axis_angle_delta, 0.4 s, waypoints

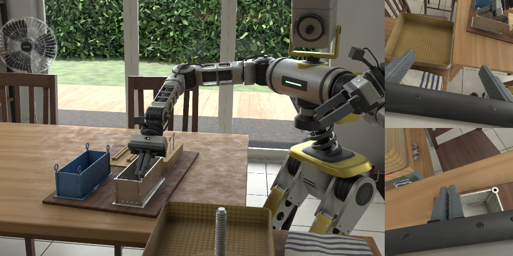R 613 -73 122, 52 57 -64, 73 -68 0, 3. L 339 357 367, 63 -48 -62, -63 -77 -4, 110. Base. Camera 1099 1088 635, -47 -83 -29, -87 49 1

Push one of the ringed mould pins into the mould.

right position: 0.0 0.0 -0.7; gripper: 0.0
base: 0.0 0.0 0.0
